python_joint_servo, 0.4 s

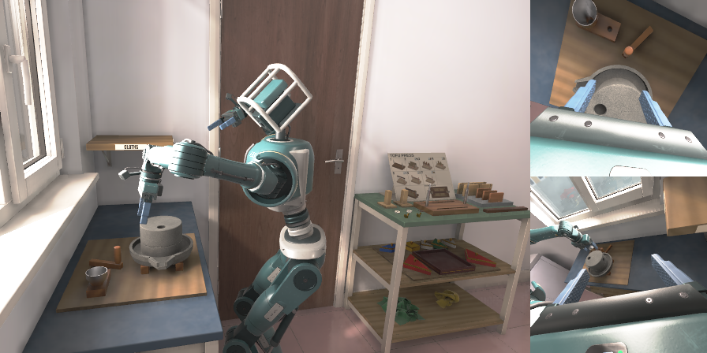R joints 75 91 -18 136 -59 66 26, 314 -213 446, 65 61 -46, 61 -77 -16, 110. L joints 118 48 -115 110 -86 82 87, 464 240 192, 18 14 -97, 48 -88 -3, 78. Torso joints 362. Base. Camera -10 1323 624, 7 -97 -24, -100 -8 4
right.servo_j([1.309, 1.589, -0.309, 2.370, -1.036, 1.145, 0.459])
right.gripper.move(0.110)
left.servo_j([2.067, 0.846, -2.002, 1.925, -1.509, 1.438, 1.514])
left.gripper.move(0.078)
torso.move(0.362)
base.move(0.000, 0.000, 0.000)

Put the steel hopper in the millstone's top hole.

right.servo_j([1.309, 1.588, -0.309, 2.370, -1.037, 1.147, 0.460])
left.servo_j([2.054, 0.923, -2.133, 1.945, -1.818, 1.389, 1.680])
